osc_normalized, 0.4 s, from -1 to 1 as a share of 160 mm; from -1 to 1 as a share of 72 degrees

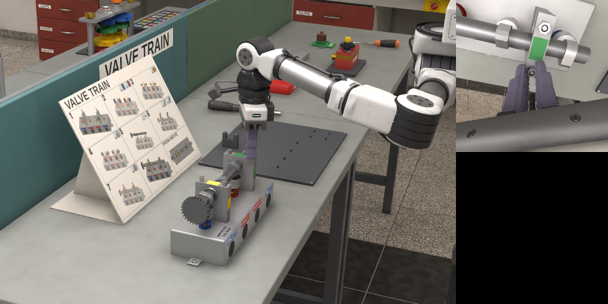R 602 272 1014, 0 -1 -100, 43 -90 1, 10. Base. Camera 146 1753 1671, 30 -87 -39, -94 -34 3

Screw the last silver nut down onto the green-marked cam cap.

[-0.002, -0.003, 0.000, 0.001, 0.000, 0.003, 0.55, 0.000, 0.000, 0.000]
